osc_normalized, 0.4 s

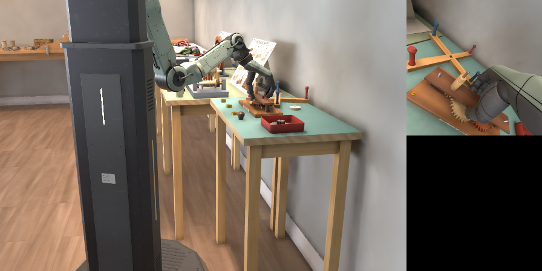R 523 -377 864, -2 0 -100, 40 -92 0, 40, tips 19 26 149, 31 85 150, 8 86 150, -13 52 68. Base. Camera -1243 -601 1216, 92 25 -29, 26 -97 -1

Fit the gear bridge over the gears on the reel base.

[0.000, 0.000, 0.033, 0.000, 0.000, 0.000, 0.02, -0.002, -0.070, 0.001, 0.001, 0.063, 0.002, 0.001, 0.063, 0.002, 0.000, -0.007, 0.028, 0.000, 0.000, 0.000]
